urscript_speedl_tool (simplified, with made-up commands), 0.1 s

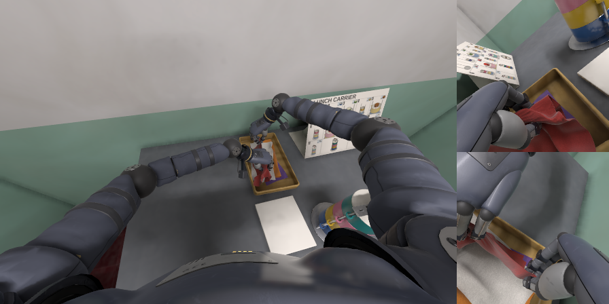R 157 591 488, 24 97 3, -96 24 -12, 0, tips 14 39 125, 20 53 126, 4 50 126, -12 47 122, -27 49 110. L 162 610 338, 24 97 2, -96 24 -12, 0, tips 16 -45 122, 21 -58 125, 4 -57 125, -12 -53 122, -28 -55 109. Base. Head -9 54. Camera 684, 0 81 58, 100 0 0

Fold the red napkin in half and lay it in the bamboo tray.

right: speedl(in_tool([-0.013, -0.032, 0.036, 0.00, 0.00, 0.00]), a=5)
right: rq_move(255)
right: set_thumb([0.000, 0.000, 0.000])
right: set_index([0.000, 0.000, 0.000])
right: set_middle([0.000, 0.000, 0.000])
right: set_ring([0.000, 0.000, 0.000])
right: set_little([0.000, 0.000, 0.000])
left: speedl(in_tool([-0.019, -0.033, 0.021, 0.00, 0.00, 0.00]), a=5)
left: rq_move(255)
left: set_thumb([0.000, 0.000, 0.000])
left: set_index([0.000, 0.000, 0.000])
left: set_middle([0.000, 0.000, 0.000])
left: set_ring([0.000, 0.000, 0.000])
left: set_little([0.000, 0.000, 0.000])
set_base([0.000, 0.000, 0.00])
set_head([0.00, 0.00])
